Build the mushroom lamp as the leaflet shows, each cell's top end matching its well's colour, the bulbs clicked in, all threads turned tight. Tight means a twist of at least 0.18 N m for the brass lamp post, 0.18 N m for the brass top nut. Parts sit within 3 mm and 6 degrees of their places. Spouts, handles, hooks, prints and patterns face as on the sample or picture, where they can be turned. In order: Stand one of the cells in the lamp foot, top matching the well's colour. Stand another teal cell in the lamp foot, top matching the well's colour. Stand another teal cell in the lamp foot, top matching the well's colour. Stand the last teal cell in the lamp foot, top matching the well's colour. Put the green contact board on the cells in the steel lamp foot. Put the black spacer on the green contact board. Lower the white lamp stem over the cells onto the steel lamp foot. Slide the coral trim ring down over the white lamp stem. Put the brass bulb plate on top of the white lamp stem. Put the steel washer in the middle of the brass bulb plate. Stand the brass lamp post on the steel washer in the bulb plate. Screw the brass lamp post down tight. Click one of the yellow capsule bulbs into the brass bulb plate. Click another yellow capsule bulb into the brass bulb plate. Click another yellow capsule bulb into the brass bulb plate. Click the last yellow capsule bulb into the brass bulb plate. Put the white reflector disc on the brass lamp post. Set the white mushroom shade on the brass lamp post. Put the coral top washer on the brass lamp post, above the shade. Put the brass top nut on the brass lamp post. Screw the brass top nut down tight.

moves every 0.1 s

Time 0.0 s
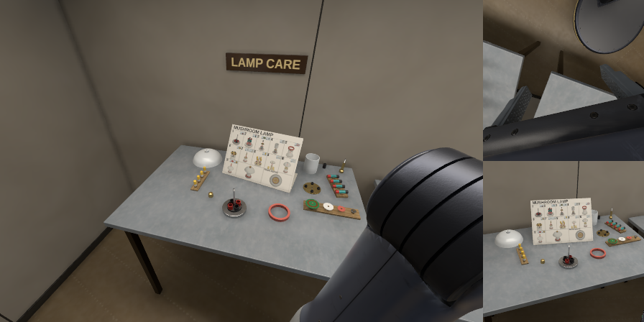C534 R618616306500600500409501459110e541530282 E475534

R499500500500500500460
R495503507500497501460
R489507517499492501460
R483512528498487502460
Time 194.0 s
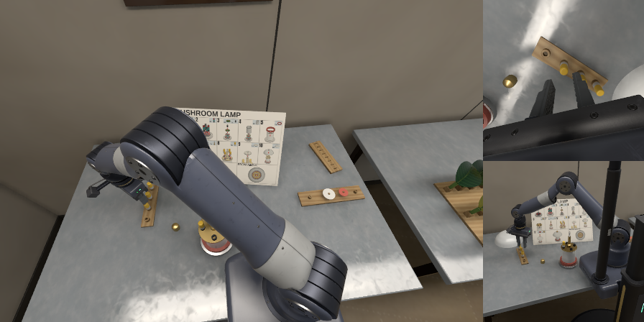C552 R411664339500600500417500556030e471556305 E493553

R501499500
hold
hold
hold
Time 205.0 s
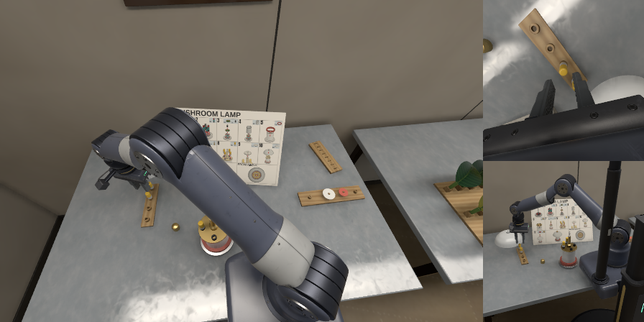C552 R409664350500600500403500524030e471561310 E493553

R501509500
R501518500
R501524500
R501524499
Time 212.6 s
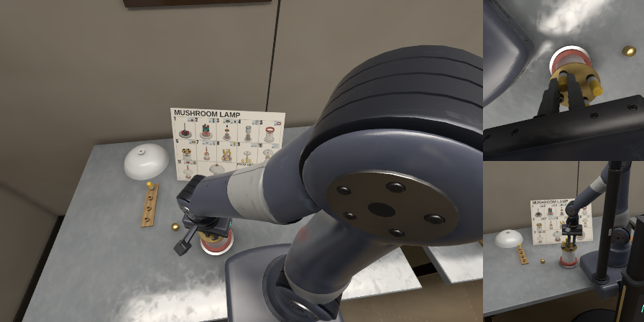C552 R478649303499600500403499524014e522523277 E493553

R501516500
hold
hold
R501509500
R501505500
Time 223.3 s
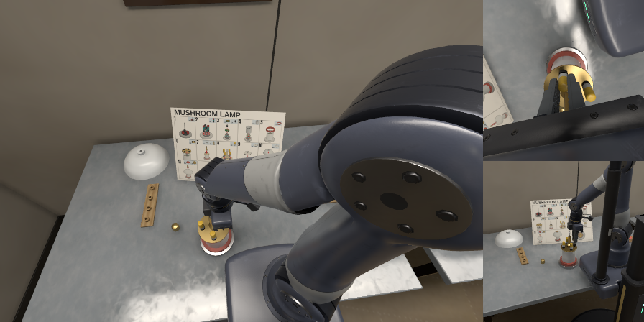C552 R486647312500600500511500401014e526523276 E493553

hold
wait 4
R500500501
hold
hold
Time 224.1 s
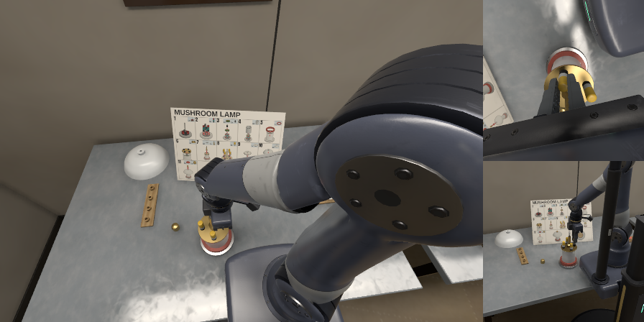C552 R486647312500600500511500401014e526523276 E493553

R501500500
hold
R501502500
R501505500
R501507500
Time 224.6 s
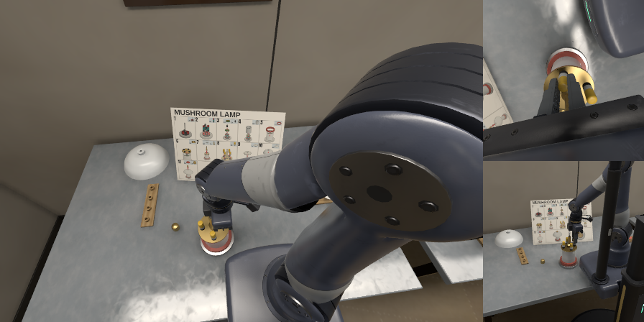C552 R486648312500600500511500401014e525523277 E493553

R501508500
R501512500
R501516500
R501517500
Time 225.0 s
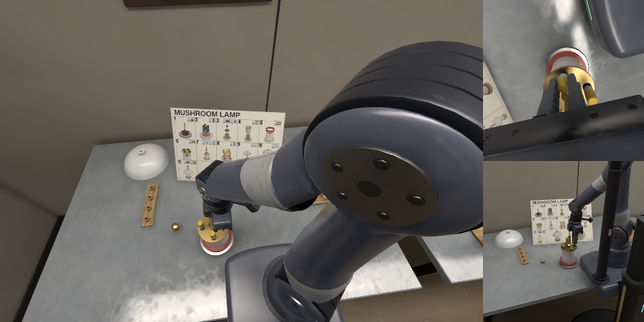C552 R485649312500600500511501401015e524523278 E493553

hold
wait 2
R501508500
R501505500
R501501500
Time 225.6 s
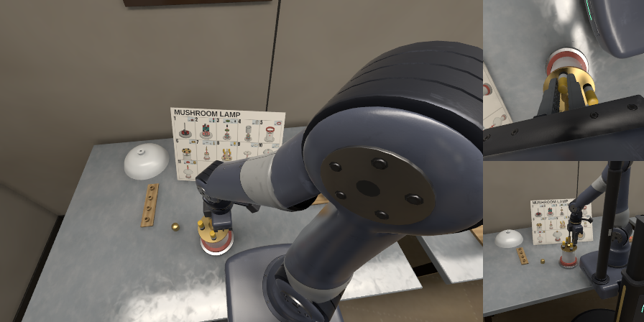C552 R485649312500600500511500401014e524523278 E493553

R501498500
R501497500
hold
hold
R501497501500500500510
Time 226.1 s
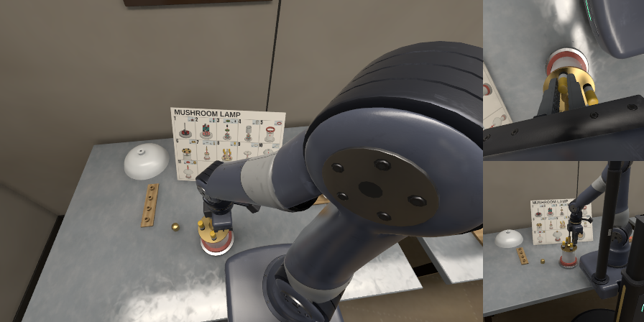C552 R486649312500600500511500401014e524523278 E493553

hold
hold
hold
R501497499
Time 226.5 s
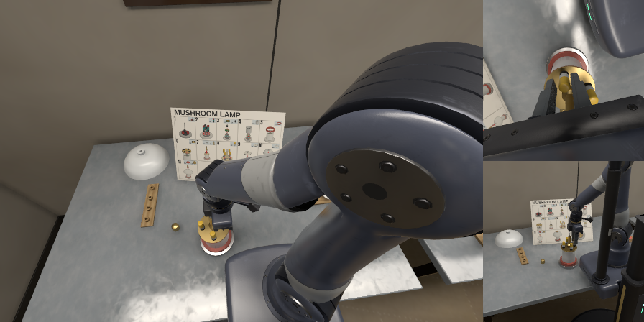C552 R486649312500600500511500401024e525523277 E493553

R501490499
R501484500
R500483500
R501488500
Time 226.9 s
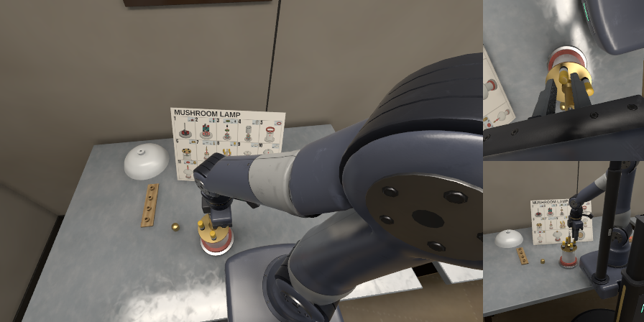C552 R486642312500600500511500401024e529523273 E493553

hold
hold
R500500500
hold
hold
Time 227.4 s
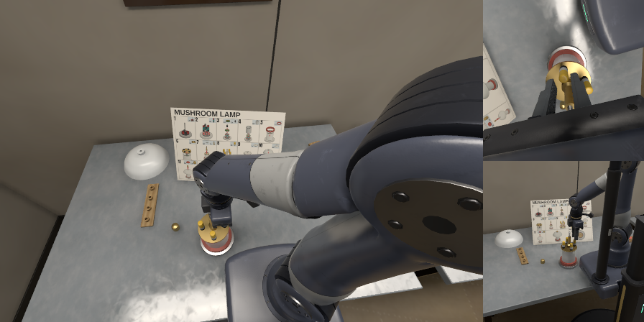C552 R486642312500600500511500401024e530522273 E493553

R514504506500500500538
R529508512
R541511517
R547513519
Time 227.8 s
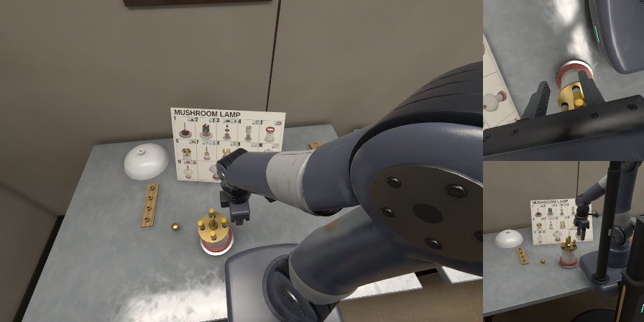C552 R499645317499600500511500401051e531522272 E493553

R550515520
R551515520
R550514521
R551514521
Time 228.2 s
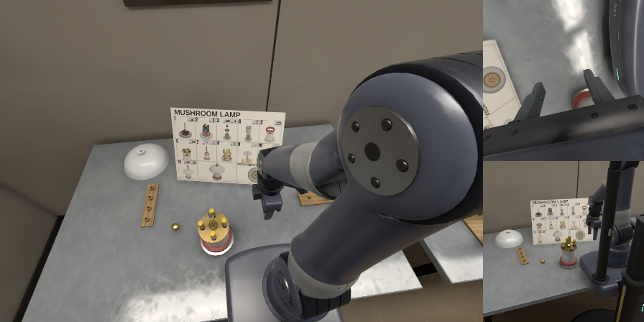C552 R520652326499600500511500401062e531523278 E493553

R550514521
R551515521
R551515521
R550514520
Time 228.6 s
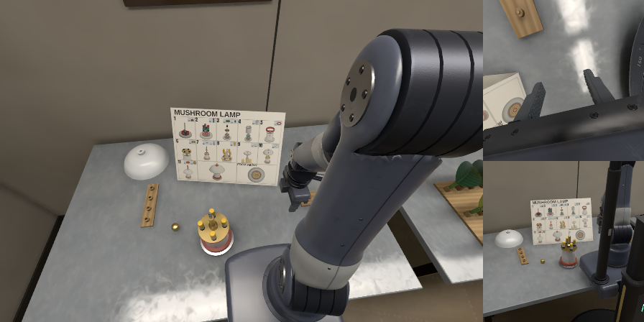C552 R542658335499600500511500401062e535525292 E493553

R551514521
R550515521
R550515521
R550514520
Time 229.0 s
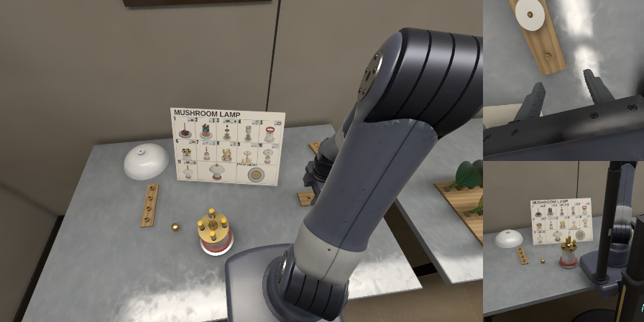C552 R563664343500600500511500401062e546530305 E493553

R551514521500500500500
R549514520
R543513518
R533509514
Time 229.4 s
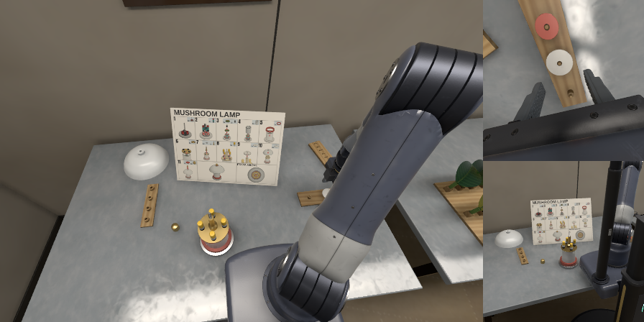C552 R583670351499600500511500401062e559538314 E493553

R518505507
R506501502
hold
hold
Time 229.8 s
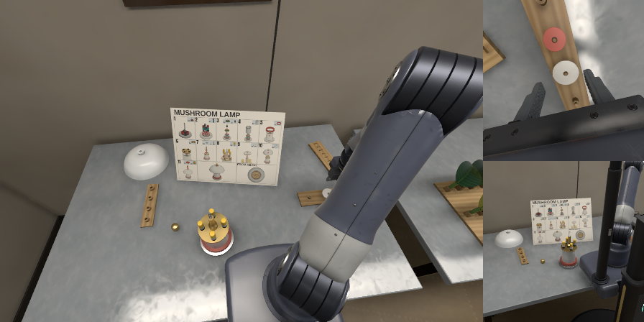C552 R586671352500600500511500401062e562540315 E493553

hold
hold
R499500500
hold
R499500499
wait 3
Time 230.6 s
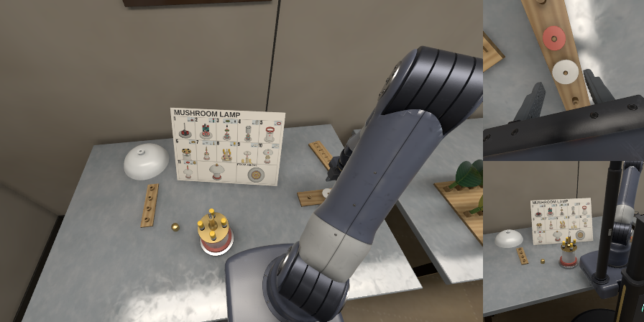C552 R585671352500600500511500401062e561540315 E493553

R499508498
R498516497
R499519497
R500518499
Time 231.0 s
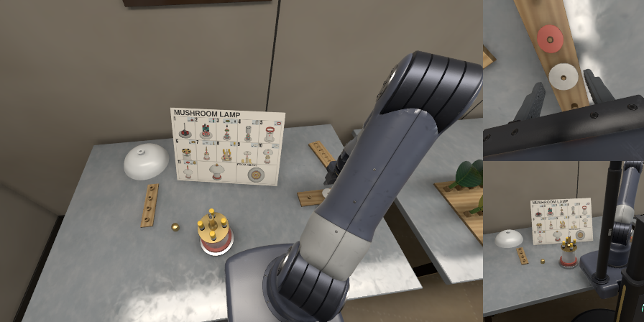C552 R585678351500600500511500401062e564543318 E493553

R500514500
R499510500
hold
R500501499
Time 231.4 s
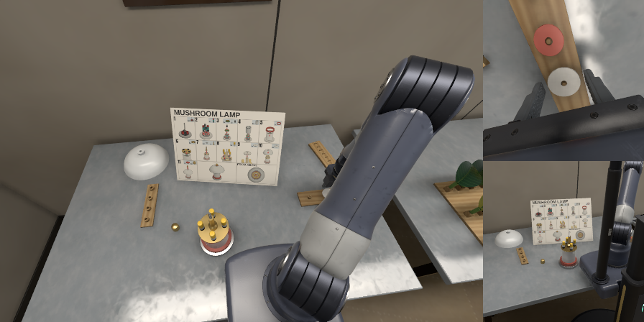C552 R585681352500600500511500401062e565546321 E493553

hold
hold
R500499500500500500460
R500499500500500500460
R500500500500500500460
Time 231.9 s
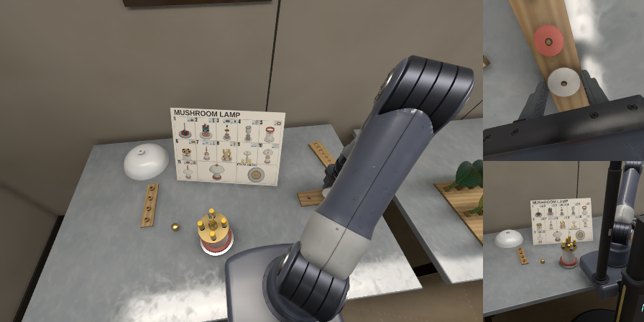C552 R585681352500600500511500401048e565546321 E493553

R500500499500500500460
R500500499500500500490
R500500499500500500490
R500500499500500500490
hold
R499498500
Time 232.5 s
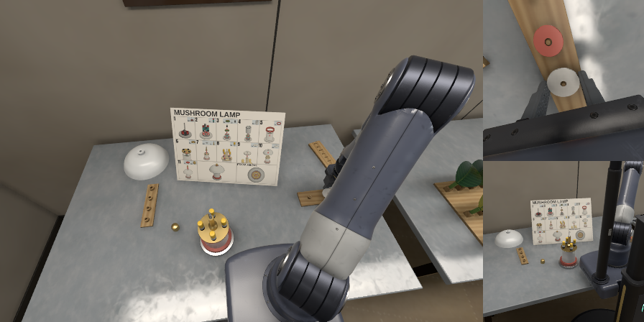C552 R585681351500600500511500401047e565546321 E493553

R498491499
R495482498
R484474493
R472468489
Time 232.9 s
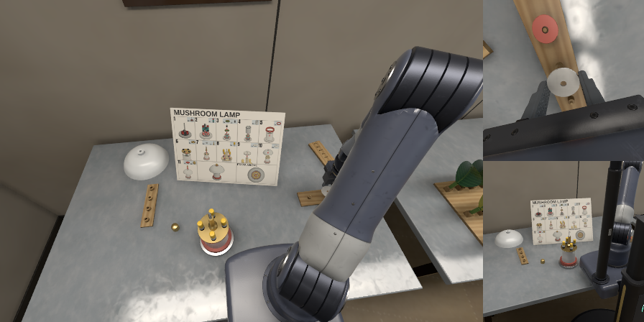C552 R580673350500600500511500401047e561540317 E493553

R465466486
R463464485500500500500
R462465485
R462466485
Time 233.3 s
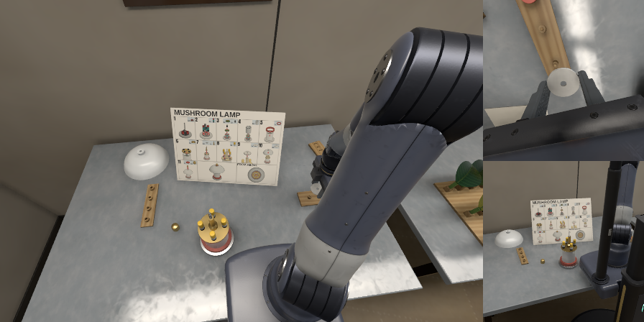C552 R564657344501600501511501401047e547529302 E493553

R462468485
R461469485
R459469484
R459470484
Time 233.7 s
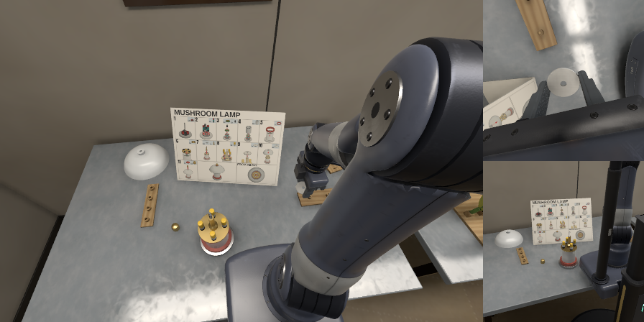C552 R547644337501600501511501401047e536523283 E493553

R458473484
R457475483
R456477483
R454479483
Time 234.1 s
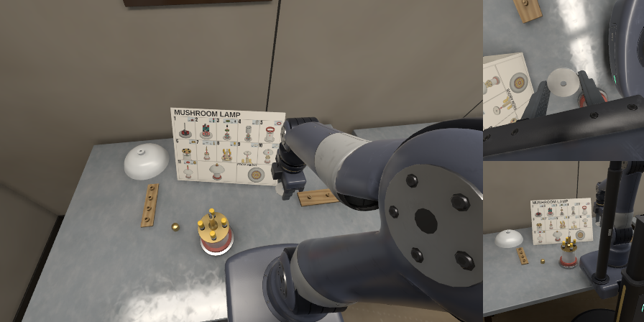C552 R528633330501600501511501401047e533523265 E493553

R454483483
R452486482
R451489482
R451492482
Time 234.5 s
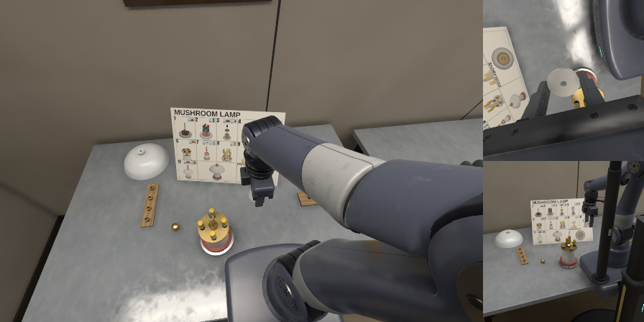C552 R507628322500600501511501401047e538523258 E493553

R450495482
R450497482
R449499482
R452501482
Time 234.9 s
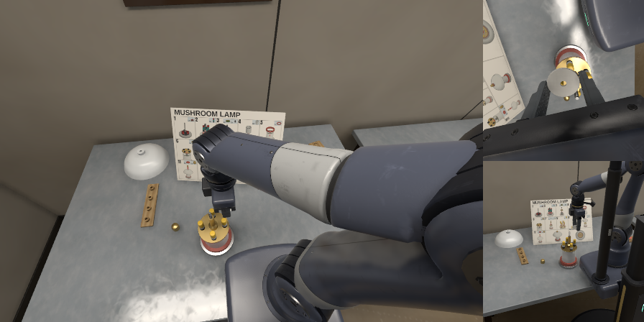C552 R485627314500600501511501401047e539523264 E493553

R464505487
R477507492
R488505496
R496502499
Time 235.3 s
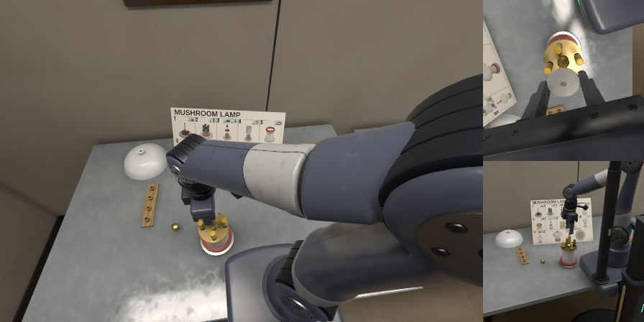C552 R477629311500600500511500401047e534522270 E493553

R500500500500500500500
hold
hold
R501503501
R501506501
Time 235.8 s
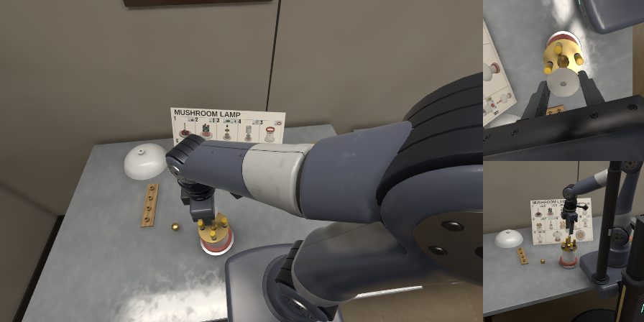C552 R477629311500600500511500401047e533522270 E493553

R501506500
R501505500
hold
R501504500
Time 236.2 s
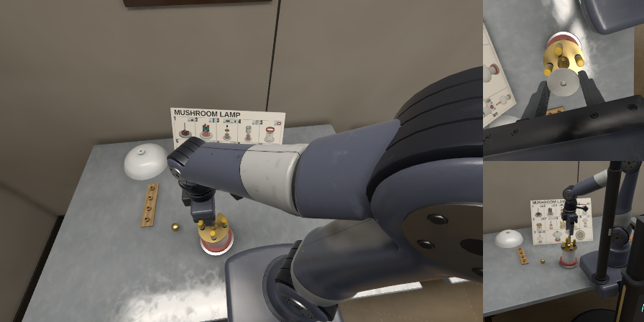C552 R477631311500600500511500401047e532522271 E493553

hold
hold
hold
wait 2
R502499501
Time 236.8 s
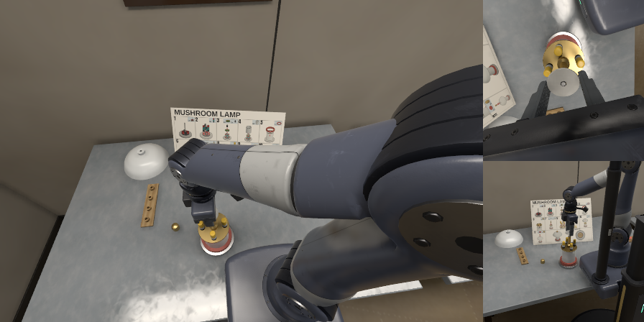C552 R477632311500600500511500401047e532522271 E493553

hold
hold
hold
R501505500
R501511500
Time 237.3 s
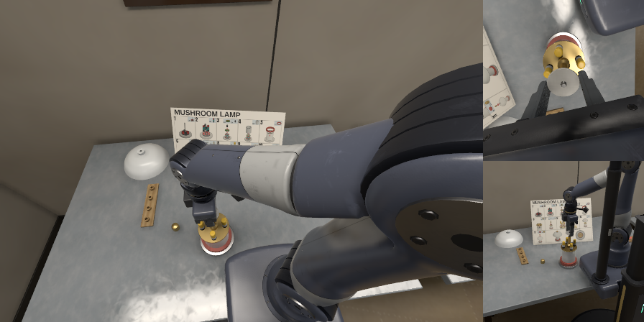C552 R477633311500600500511500401047e532522271 E493553

R501513500
R501511500
R501509500
R501506500
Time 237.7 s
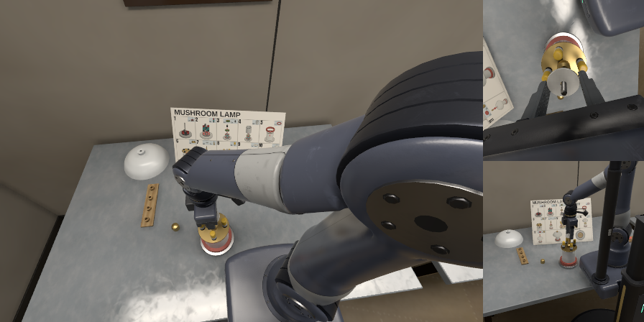C552 R477638311500600500511500401047e529523273 E493553

R501503500
hold
hold
R501501500500500500510
R501501500500500500509
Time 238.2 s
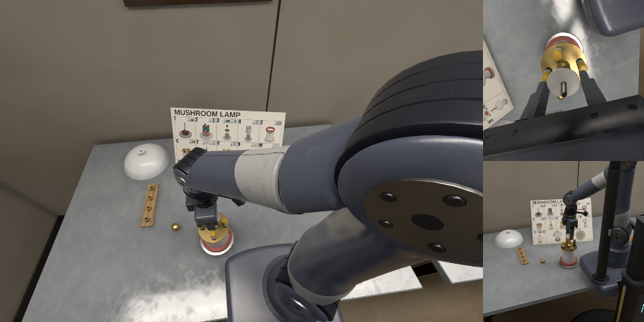C552 R477638311499600500511500401054e528523274 E493553

hold
hold
R500494500
R500485500
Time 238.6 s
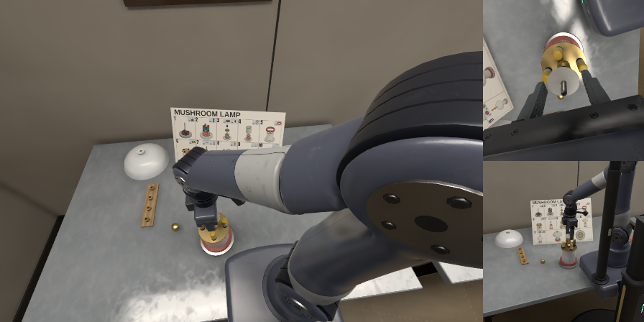C552 R477637311500600500511500401056e529523273 E493553

R501476503500501501500
R503471508500503502500
R504474521501506504500
R503483539501509507500
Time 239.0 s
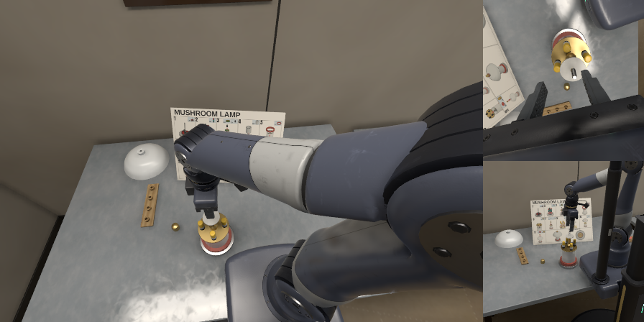C552 R478626318495600501504502400056e535522269 E493553

R499493550501511508500
R493503553501510507500
R487511553501509506500
R483515550501508505500
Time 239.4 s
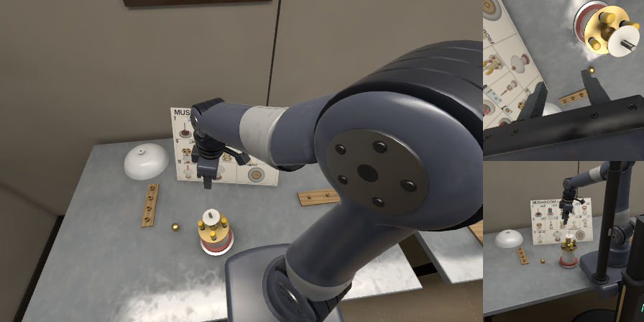C552 R475628340485599503490502401056e527523279 E493553

R481518549501507504500
R480521548500506504500
R480522547500505505500
R479522546501505505500
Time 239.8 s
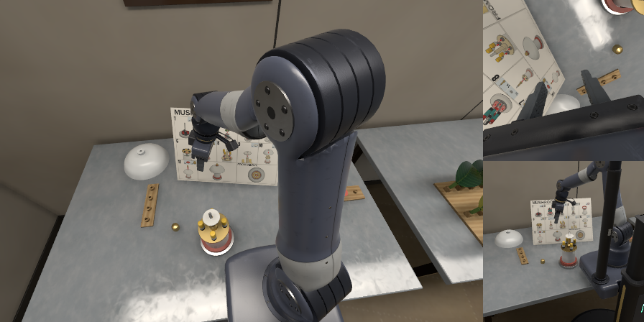C552 R466636361479598505481501402056e516528297 E493553

R480521541501505503500
R483518533500504503500
R489512522
R496504509501501501500
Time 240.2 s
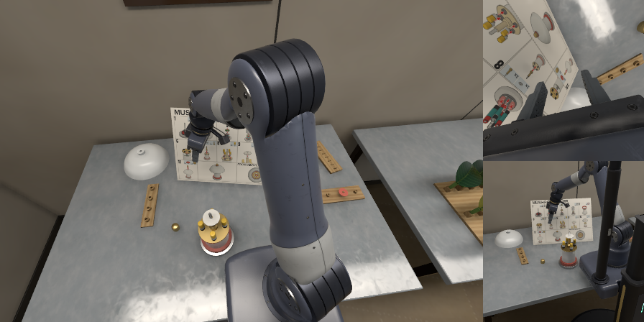C552 R460643374476597505476500403056e509536311 E493553

R500500501
hold
hold
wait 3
R500499499
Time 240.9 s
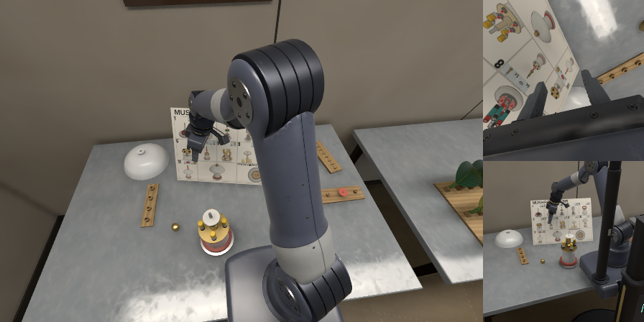C552 R460643374476597506476501403056e509536311 E493553

hold
R501499499
hold
B500501500
B497508500
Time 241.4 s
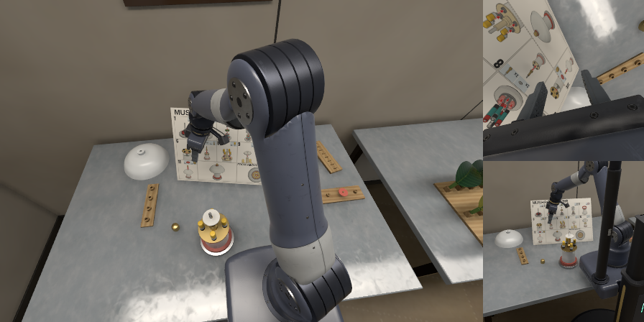C552 R460643373476597506476500403056e509536311 E493553

B493521500
B488535500
R498500498 B485546500
B482553500
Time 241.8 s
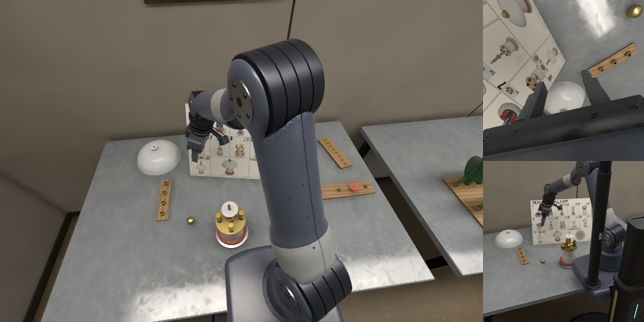C552 R460643373476597506476500403056e511536312 E493553

B482554500
B482552500
B485545500
B488534500
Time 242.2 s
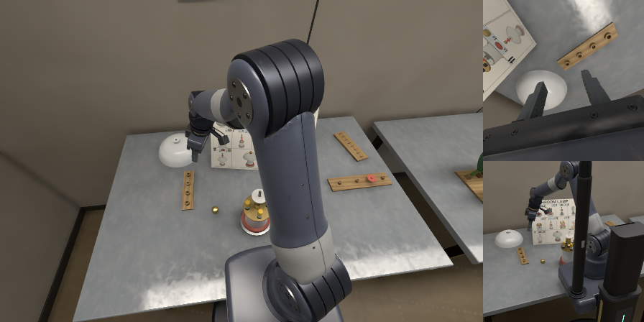C552 R460643374477597507476501403056e511536312 E493553

B493520500
hold
hold
hold
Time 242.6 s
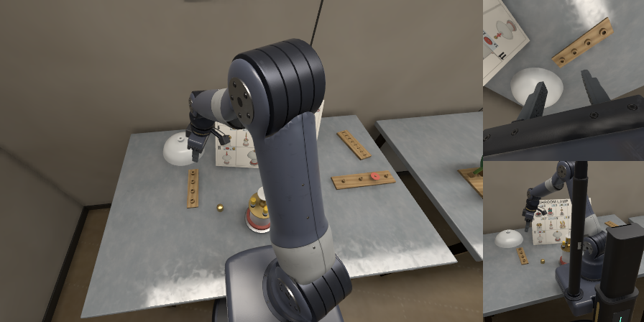C552 R460643374476597506476500403056e509536311 E493553

hold
hold
hold
hold
R494503509500500500490
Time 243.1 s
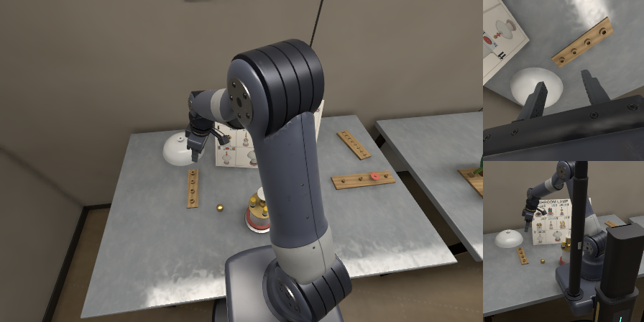C552 R460643373476597506476501403056e509536311 E493553

R486506520
R480510529
R476512534
R474513537
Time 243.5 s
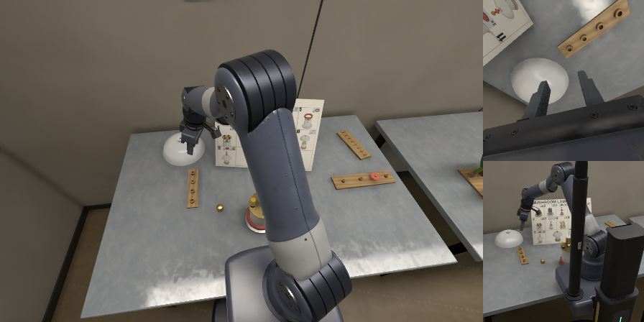C552 R452647385477597506476500403046e502544320 E493553

R473513538
R474512537
R474512536
R474512536
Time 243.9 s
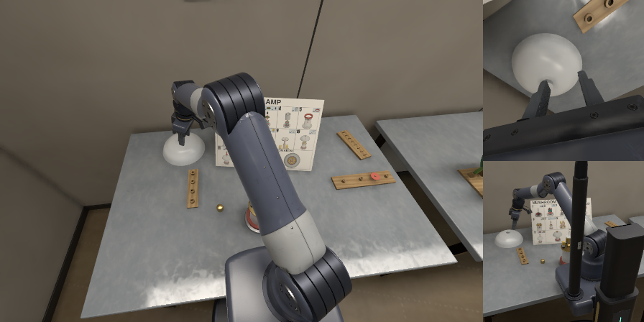C552 R440653402477597506476500403046e494560333 E493553

R475512536
R479510531
R484506523
R491502512501500501500
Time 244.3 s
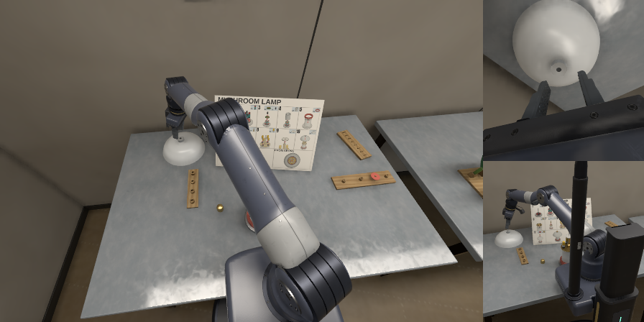C552 R431658415477597506476500403046e488580341 E493553

R498500504
hold
hold
hold
hold
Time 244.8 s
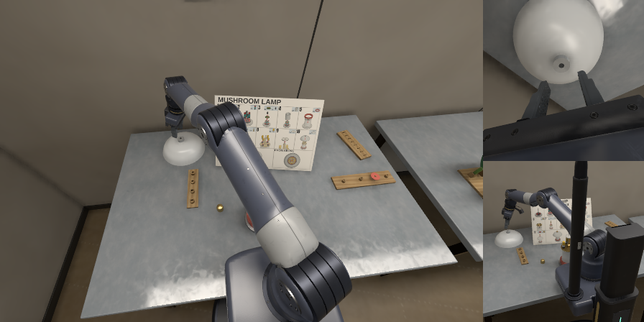C552 R430658416476597506476500403046e488581342 E493553

R501498499
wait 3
R501507499
R501515499
R501520499
